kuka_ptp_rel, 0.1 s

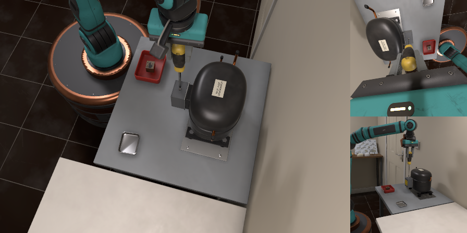R joints 13 2 76 1 102 -130, 647 -132 318, 0 2 -100, -89 -46 0, 31. Camera 876 -419 864, -24 27 -93, 79 61 -3

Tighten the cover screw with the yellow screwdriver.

GRIP(21.5)
